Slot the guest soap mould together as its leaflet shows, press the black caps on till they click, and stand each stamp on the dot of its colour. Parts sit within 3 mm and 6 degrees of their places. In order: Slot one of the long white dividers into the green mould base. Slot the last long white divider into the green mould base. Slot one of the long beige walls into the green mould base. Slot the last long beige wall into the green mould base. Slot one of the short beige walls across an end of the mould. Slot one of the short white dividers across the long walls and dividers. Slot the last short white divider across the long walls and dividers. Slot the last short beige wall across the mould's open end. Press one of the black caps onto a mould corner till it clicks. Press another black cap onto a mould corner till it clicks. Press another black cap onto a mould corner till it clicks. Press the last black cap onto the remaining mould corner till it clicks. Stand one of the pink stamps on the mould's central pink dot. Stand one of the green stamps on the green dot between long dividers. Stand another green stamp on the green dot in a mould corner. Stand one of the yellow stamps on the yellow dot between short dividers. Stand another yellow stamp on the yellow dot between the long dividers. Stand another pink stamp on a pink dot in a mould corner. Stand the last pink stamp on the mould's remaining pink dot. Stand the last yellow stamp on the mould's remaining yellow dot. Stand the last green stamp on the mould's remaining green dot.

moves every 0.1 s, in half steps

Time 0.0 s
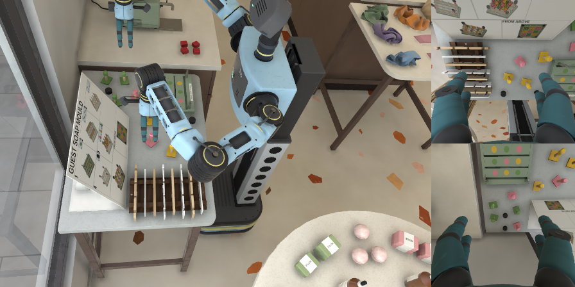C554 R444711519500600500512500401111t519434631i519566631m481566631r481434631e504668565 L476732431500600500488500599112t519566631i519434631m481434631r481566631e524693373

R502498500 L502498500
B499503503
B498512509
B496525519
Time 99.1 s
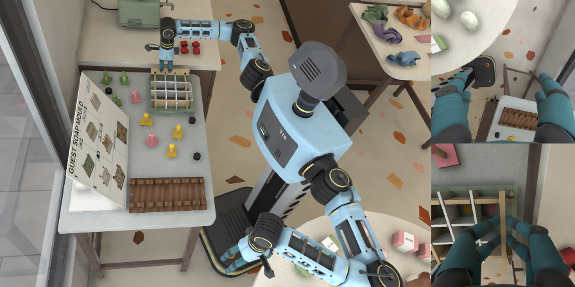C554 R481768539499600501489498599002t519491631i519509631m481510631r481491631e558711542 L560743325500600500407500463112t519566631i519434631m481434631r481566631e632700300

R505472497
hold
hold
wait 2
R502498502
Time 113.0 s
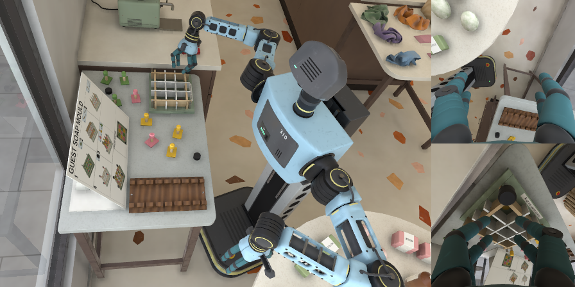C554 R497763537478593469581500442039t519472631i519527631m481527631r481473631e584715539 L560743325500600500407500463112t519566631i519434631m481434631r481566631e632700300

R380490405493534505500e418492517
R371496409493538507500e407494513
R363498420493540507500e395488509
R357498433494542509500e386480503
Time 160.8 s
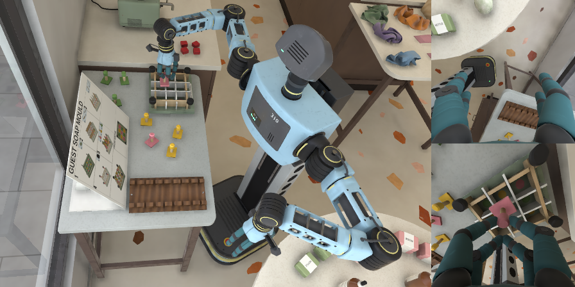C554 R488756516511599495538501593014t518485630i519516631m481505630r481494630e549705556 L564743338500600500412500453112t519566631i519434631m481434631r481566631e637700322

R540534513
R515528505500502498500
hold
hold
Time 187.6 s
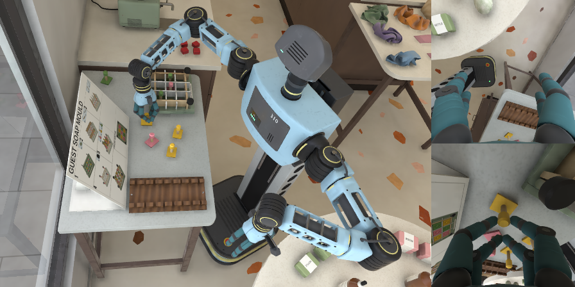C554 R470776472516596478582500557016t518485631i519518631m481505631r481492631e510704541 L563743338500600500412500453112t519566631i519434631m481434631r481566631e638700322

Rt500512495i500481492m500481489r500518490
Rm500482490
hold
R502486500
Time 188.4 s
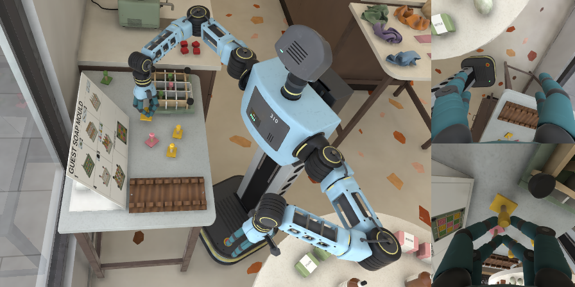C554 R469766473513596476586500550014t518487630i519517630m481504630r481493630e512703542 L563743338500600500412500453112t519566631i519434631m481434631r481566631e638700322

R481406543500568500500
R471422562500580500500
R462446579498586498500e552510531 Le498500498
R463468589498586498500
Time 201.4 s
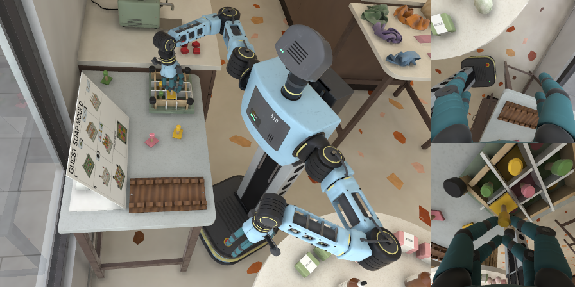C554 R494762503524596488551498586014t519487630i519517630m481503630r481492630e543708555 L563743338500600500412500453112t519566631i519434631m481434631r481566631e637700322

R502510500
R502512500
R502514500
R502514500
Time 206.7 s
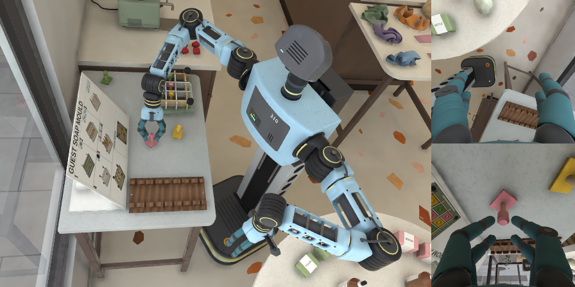C554 R476774447502591459600500505023t519481631i519520631m481520631r481480631e505704537 L563743338500600500412500453112t519566631i519434631m481434631r481566631e638700322

R502506498t500505500i500495500m500495500r500505500
Rt500505500i500495500m500495500r500505500
Rt500501500i500495500m500495500
Ri500500499m500495500r500505500
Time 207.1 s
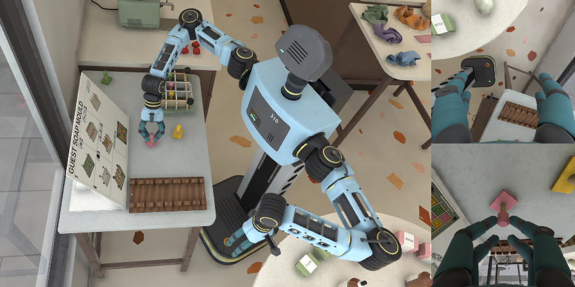C554 R476775447502591459600500505016t519484632i519517632m481514631r481485631e505704537 L564743338500600500412500453112t519566631i519434631m481434631r481566631e638700322

Ri500500499m500495500r500505500
Rm500495500r500505500
Rm500495500r500505500
Rm500495500r500505500
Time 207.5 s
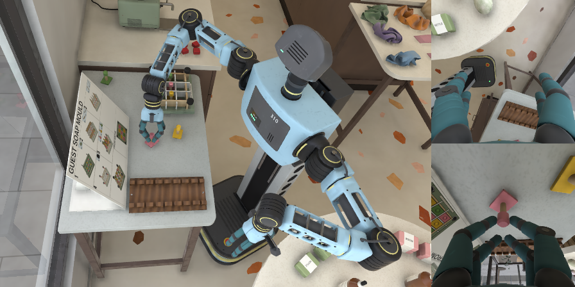C554 R476775447502591459600500505018t519483631i519517631m481509631r481491631e505704537 L563743338500600500412500453112t519566631i519434631m481434631r481566631e638700322

Ri500500501m500495500r500505500
Rt500503499i500496499m500497499r500503499
Rt500508497i500489496m500490495r500510495
Rt500513495i500482493m500484491r500516491
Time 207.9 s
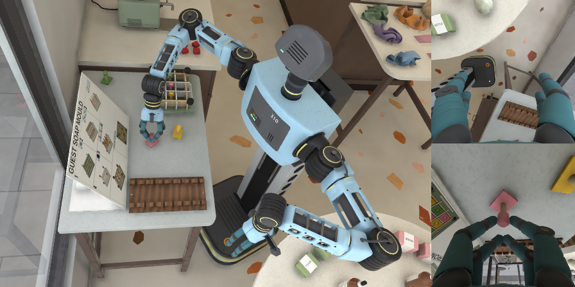C554 R476775447502591459600500505016t519484631i519517631m481506631r481494631e505704537 L563743338500600500412500453112t519566631i519434631m481434631r481566631e638700322

Rt500513495i500481492m500483490r500517490
Ri500481492m500483490r500517490
R502488502
R502470502
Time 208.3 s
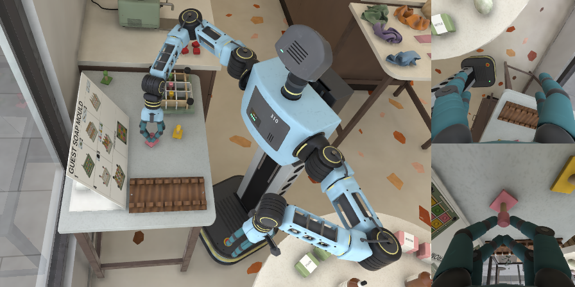C554 R476775447502591459600500505014t519486630i519516631m481505630r481495630e505704537 L563743338500600500412500453112t519566631i519434631m481434631r481566631e638700322

R503444507500496500500
R508418512500490500500
R517404531500480500500
R527400555500468500500
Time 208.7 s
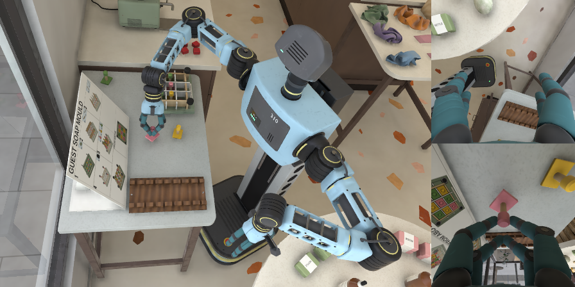C554 R477764449503591459600500509014t519486630i519516631m481505630r481495630e508703540 L563743338500600500412500453112t519566631i519434631m481434631r481566631e638700322

R541416584500460500500
R553442608500454498500e586520555 Le498500498
R560468624500450498500
R566488629500448498500
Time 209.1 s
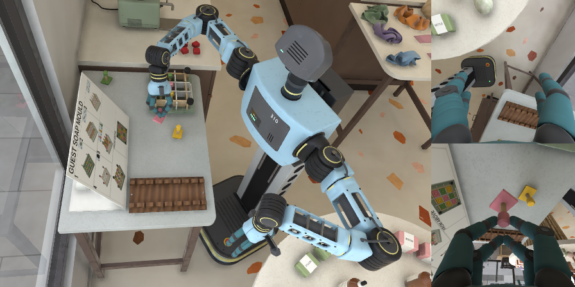C554 R484753464512591461595501532014t519486630i519516631m481505630r481495630e522705549 L564743338500600500412500453112t519566631i519434631m481434631r481566631e638700322

R567496631500448498500
R567500631502448498500e608528532
R565502631502450498500e607528524
R564504628502452498500
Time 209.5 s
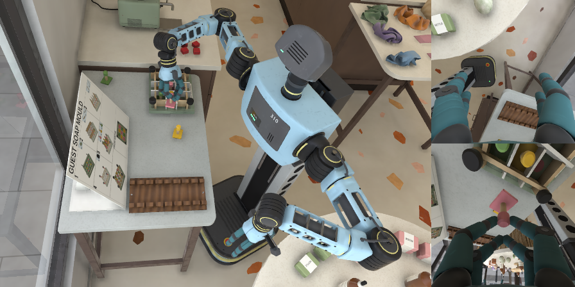C554 R495752486522591466582502557014t519486630i519516631m481505630r481495630e540710555 L563743338500600500412500453112t519566631i519434631m481434631r481566631e637700322

R559514617502460498500
R550526598503468496500e580494507
R537536571502480498500e558480504
R521538542502488498500e528480501
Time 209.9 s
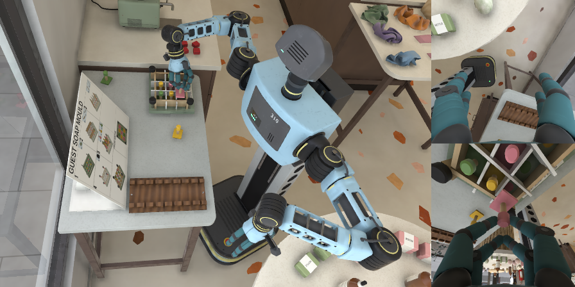C554 R504756502528591471570501572014t519486630i519516631m481505630r481495630e554710556 L564743338500600500412500453112t519566631i519434631m481434631r481566631e637700322

R509530520
R505518507
hold
R502502500
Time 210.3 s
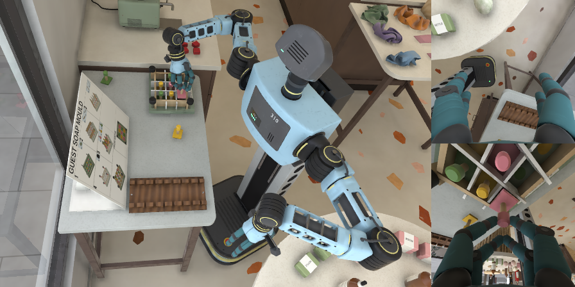C554 R505760505530591472568500573014t519486630i519516631m481505630r481495630e556709556 L563743338500600500412500453112t519566631i519434631m481434631r481566631e637700322

hold
hold
R502502500
R500506498502502498500
R500510498
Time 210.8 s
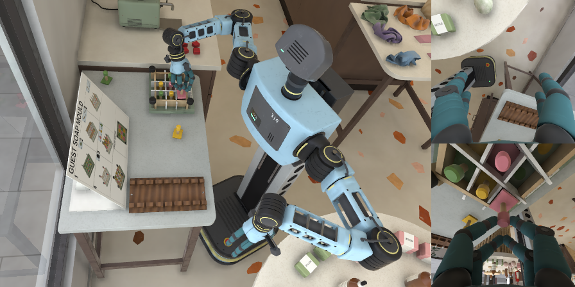C554 R505761505530592473569499573014t519486630i519516631m481505630r481495630e556709556 L564743338500600500412500453112t519566631i519434631m481434631r481566631e637700322

R500512498
R502512498
R502512500
R502512500
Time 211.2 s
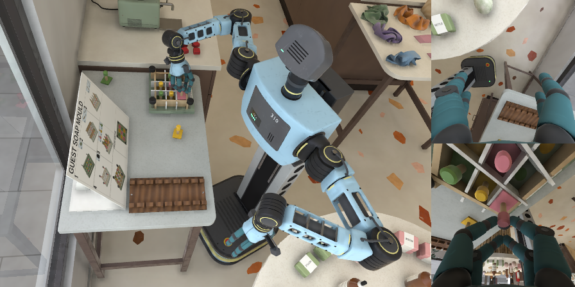C554 R505763504530591473569499573014t519486630i519516631m481505630r481495630e555708556 L563743338500600500412500453112t519566631i519434631m481434631r481566631e637700322

R502514500
R502514500
R500514500
R500514500
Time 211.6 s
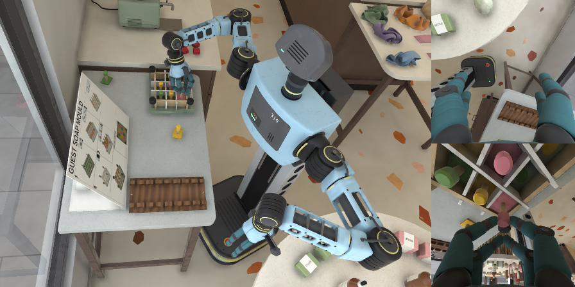C554 R505765504530591473569499573014t519486630i519516631m481505630r481495630e555708556 L564743338500600500412500453112t519566631i519434631m481434631r481566631e637700322

R500514500
R502514500
R502514500
R502514502
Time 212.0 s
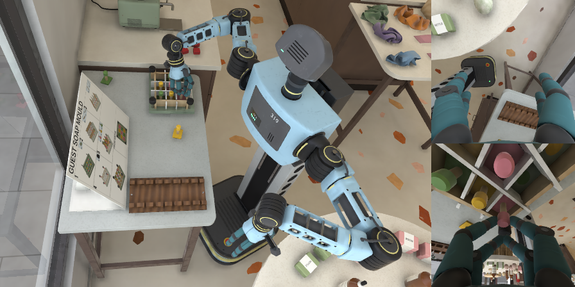C554 R504768504530591473569499573014t519486630i519516631m481505630r481495630e554708556 L564743338500600500412500453112t519566631i519434631m481434631r481566631e637700322

R502514502
R502514500e500506500
R502514500
R502512500
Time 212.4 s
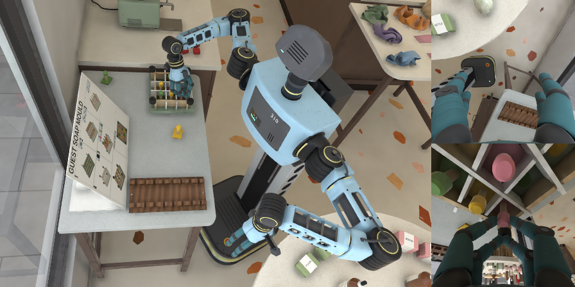C554 R505770504530591473569499573014t519486630i519516631m481505630r481495630e554708556 L563743338500600500412500453112t519566631i519434631m481434631r481566631e637700322

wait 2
R502502500
hold
Ri500480491
Rt500510496i500482492m500485492r500515492
Rt500505499i500492497m500493497r500507497
R502500500t500499500i500501500m500501500r500499500
Rt500497500i500503500m500503500r500497500
Rt500495500i500504500m500504500r500496500
Rt500493500i500507500m500512500r500488500
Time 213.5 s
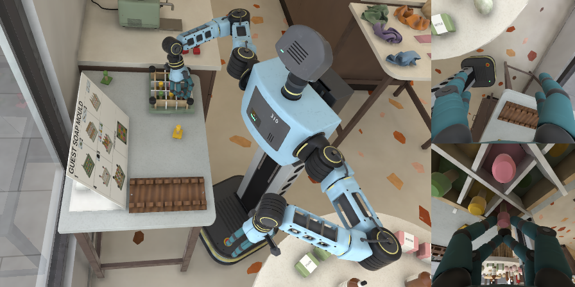C554 R505771504530592473569499573020t518483631i519519631m481508630r481492630e554708556 L564743338500600500412500453112t519566631i519434631m481434631r481566631e637700322

Rt500495500i500505500m500512500
Rt500499500i500501500r500490500
Ri500498500m500505500
R500492500t500499500i500499500m500505500r500495500
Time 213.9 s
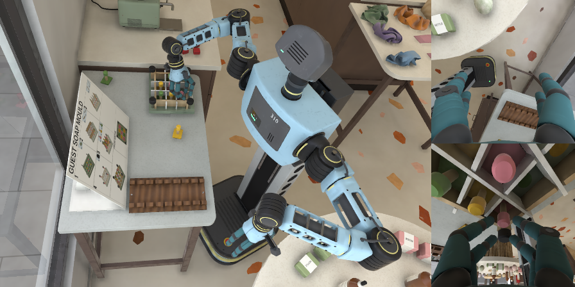C554 R505771504530592473569499573027t518479631i519522631m481519631r481481631e554708556 L564743338500600500412500453112t519566631i519434631m481434631r481566631e637700322

R498470500
R484450497500504500500
R450440494500518500500e466506498
R412446491500536500500
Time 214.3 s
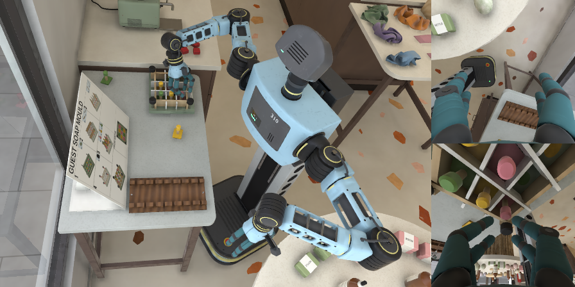C554 R502764504529592472571499571028t518477631i519522631m481523631r481477631e553708556 L564743338500600500412500453112t519566631i519434631m481434631r481566631e637700322

R376462487500556500500
R357480484500570500500
R349490483500582502500e414494483
R349496481500588502500e424492483
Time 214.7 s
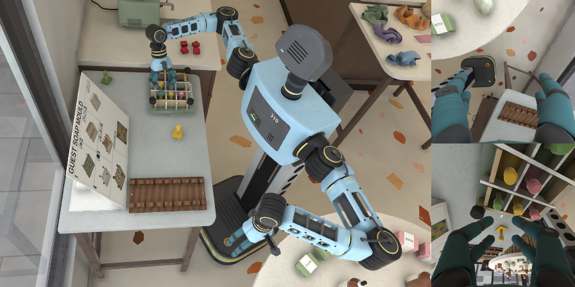C554 R480760502519591464591498542028t518477631i519522631m481523631r481477631e539707555 L563743338500600500412500453112t519566631i519434631m481434631r481566631e637700322

R351498483499590504500e428490480
R353498481499592504500e429490476
R353498481499592504500
R353498481499592504500
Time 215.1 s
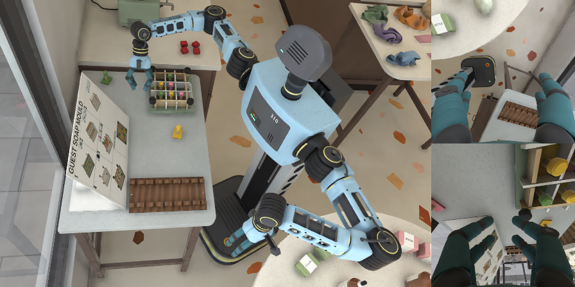C554 R455759499499591460600498493028t518477631i519522631m481523631r481477631e526706551 L563743338500600500412500453112t519566631i519434631m481434631r481566631e637700322

R351500481501592504500
R349500481501592504500
R347500480501588504500
R351504481501582504500
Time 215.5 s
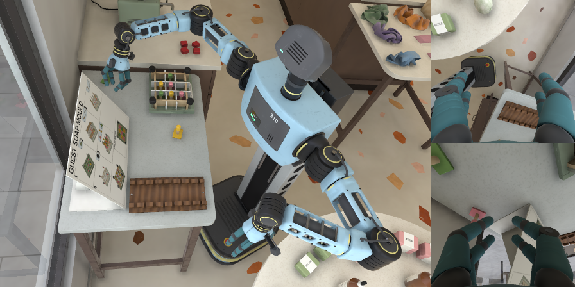C554 R430760496480592466584498446028t518477631i519522631m481523631r481477631e512703543 L563743338500600500412500453112t519566631i519434631m481434631r481566631e637700322

R365512481501572504500
R391522484501558504500
R427530490501536504500e450498445
R460532495e471502467
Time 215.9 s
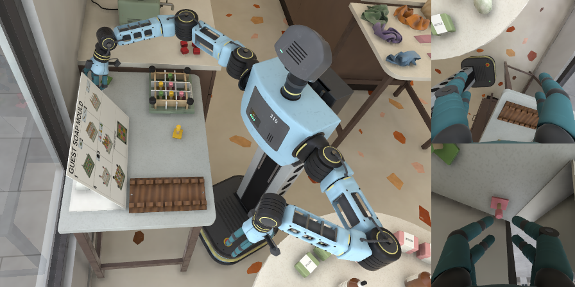C554 R410763493469592475561499421028t518477631i519522631m481523631r481477631e500702531 L563743338500600500412500453112t519566631i519434631m481434631r481566631e638700322

R484524501e487500484
hold
hold
hold
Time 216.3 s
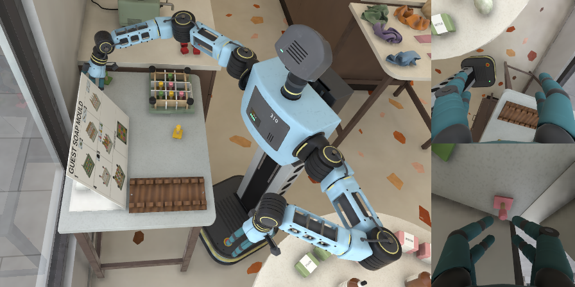C554 R408766493467591476559500419028t518477631i519522631m481523631r481477631e498702529 L563743338500600500412500453112t519566631i519434631m481434631r481566631e638700322

hold
R493512493
R486524489
R478536484
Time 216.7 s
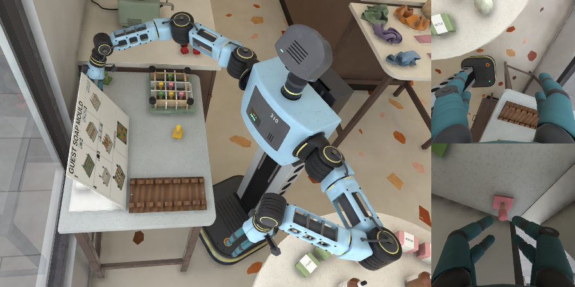C554 R406768492467591476559500419028t518477631i519522631m481523631r481477631e497703527 L564743338500600500412500453112t519566631i519434631m481434631r481566631e638700322

R478538484
R482534487
R488528490t500504500i500496500m500496500r500504500
R493518495
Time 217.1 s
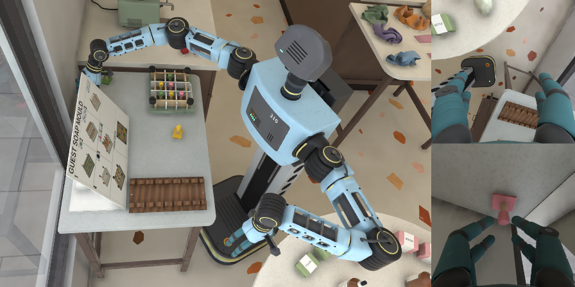C554 R403774490468592476559500419025t518479631i519521631m481522631r481479631e493705521 L563743338500600500412500453112t519566631i519434631m481434631r481566631e638700322

Rt500504500i500496500
Rt500504500i500496500m500496500r500504500
R502500500t500504500i500496500m500496500r500504500
Rt500504500i500496500
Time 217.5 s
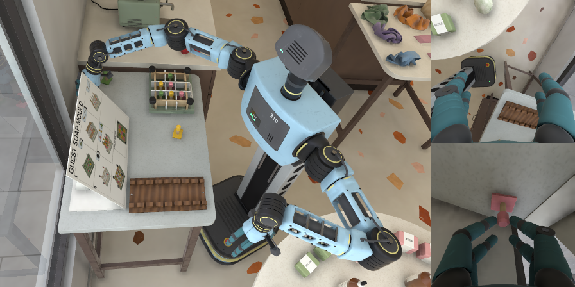C554 R402775490467591476559500419017t518483631i519517631m481517631r481483631e493706520 L563743338500600500412500453112t519566631i519434631m481434631r481566631e638700322

Rt500499500i500501500m500496500r500504500
Ri500501500m500496500r500504500
hold
Rm500496500r500504500
Rm500496500r500504500
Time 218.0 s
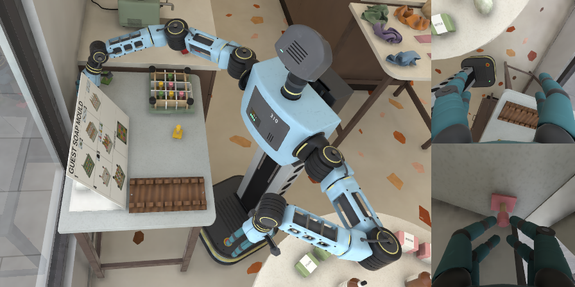C554 R402775490467591476559500419019t518482631i519518631m481513631r481487631e493706520 L563743338500600500412500453112t519566631i519434631m481434631r481566631e638700322

hold
Rm500496500r500504500
Rm500496500r500504500
Rr500504500
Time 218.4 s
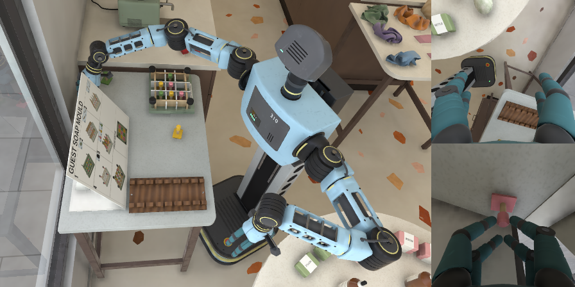C554 R402775490467591476559500419019t518482631i519518631m481508631r481493631e493706520 L563743338500600500412500453112t519566631i519434631m481434631r481566631e638700322

Rm500496500r500504500
Rt500502500i500496499m500498499r500502499
Ri500498500m500498500r500502500
Rt500504500i500495500m500497500r500503500
Rt500502499i500496498m500496498r500504498
Rt500507497i500488495m500489494r500511494
Rt500511495i500482492m500482490r500518490
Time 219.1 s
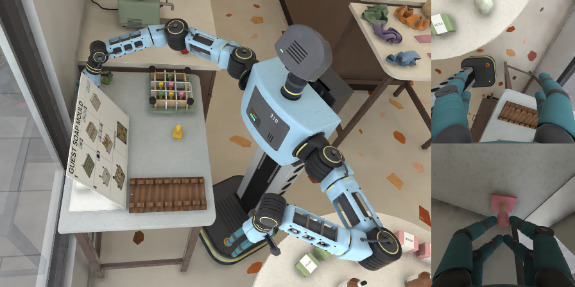C554 R402775490467591476559500419016t518484631i519516631m481506631r481494631e493706520 L563743338500600500412500453112t519566631i519434631m481434631r481566631e638700322

Rt500512495i500482492m500482490r500518490
Ri500482492r500518490
hold
hold
R504476501
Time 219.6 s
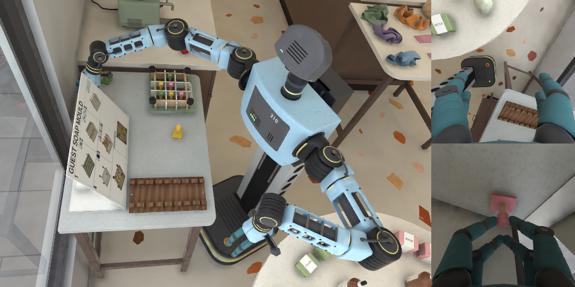C554 R402775490467591476559500419014t518485630i519515630m481506630r481495630e493706520 L563743338500600500412500453112t519566631i519434631m481434631r481566631e638700322

R508452503500502500500
R524422512500504500500
R548408526500508500500
R581416546500512500500
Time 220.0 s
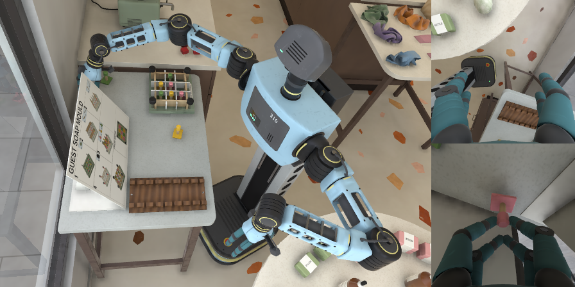C554 R405766491467591477557500418014t518485630i519515630m481506630r481495630e496702526 L563743338500600500412500453112t519566631i519434631m481434631r481566631e638700322

R611434563500514500500
R631458577500518500500
R640474582500518500500e631528599
R644484583498520498500e640536586
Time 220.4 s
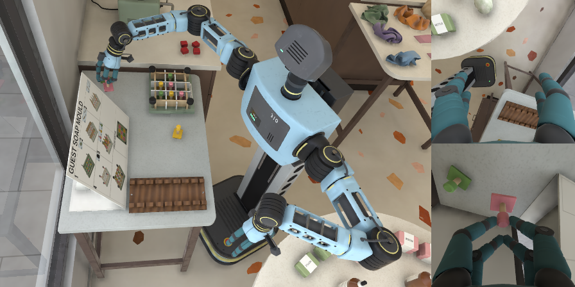C554 R424757503463591481549501413014t518485630i519515630m481506630r481495630e514703544 L564743338500600500412500453112t519566631i519434631m481434631r481566631e638700322

R645488581498520498500e641538568
R645488581498520498500e647538553
R645488581500518498500e652536538
R644488583500518498500e654534522
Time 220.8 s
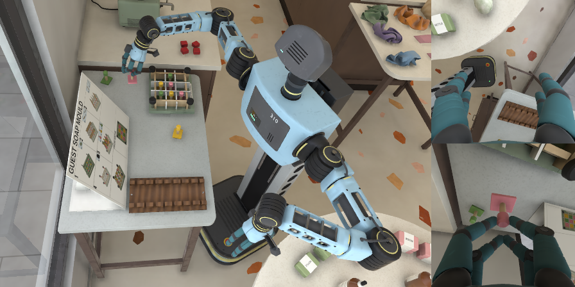C554 R447755516461591484539501408014t518485630i519515630m481506630r481495630e539709554 L563743338500600500412500453112t519566631i519434631m481434631r481566631e637700322

R641492580500516498500e657524508
R626506572501514496500e643522496
R605520560501510496500
R570532540
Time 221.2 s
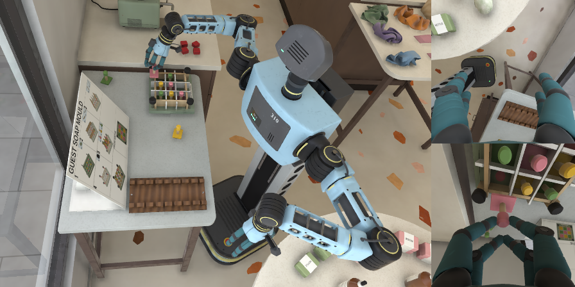C554 R468755528460591488531501405014t518485630i519515630m481506630r481495630e563714555 L564743338500600500412500453112t519566631i519434631m481434631r481566631e637700322

R539538523498504498500
R515528509
R506516503
hold
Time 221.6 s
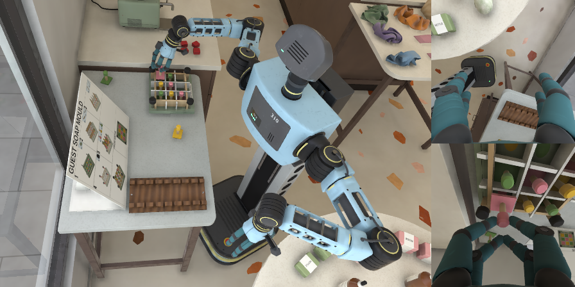C554 R472760531461591488529500404014t518485630i519515630m481506630r481495630e569714553 L564743338500600500412500453112t519566631i519434631m481434631r481566631e637700322

hold
hold
hold
R500504500500498498500
R500508500498494498500
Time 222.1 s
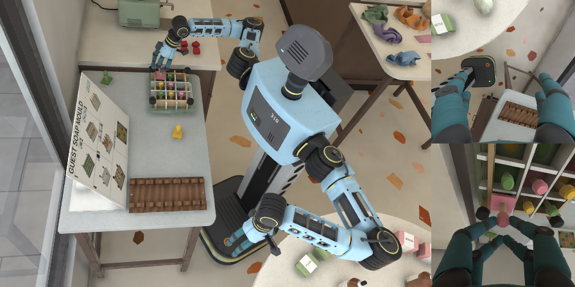C554 R473760531461591488529500404014t518485630i519515630m481506630r481495630e569714553 L564743338500600500412500453112t519566631i519434631m481434631r481566631e637700322

R502512500
R502512500
R502512500
R502514500
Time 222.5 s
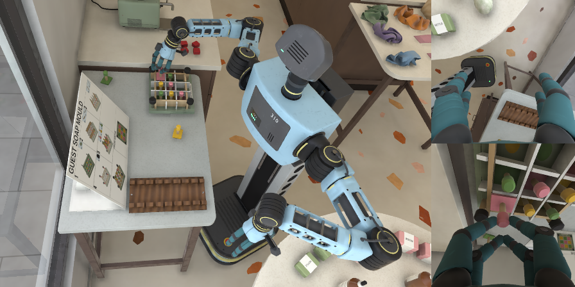C554 R473762531462592486532499405014t518485630i519515630m481506630r481495630e568714553 L564743338500600500412500453112t519566631i519434631m481434631r481566631e637700322

R502514500
R502514500
R502514500e498510498
R502514500e498510498
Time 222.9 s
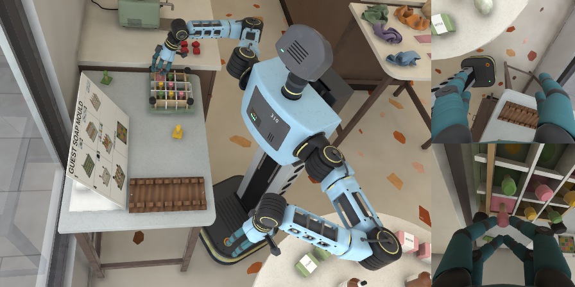C554 R473765531462592486532499405014t518485630i519515630m481506630r481495630e568714553 L564743338500600500412500453112t519566631i519434631m481434631r481566631e637700322

R502514500
R502514500
R502514500
R500514500
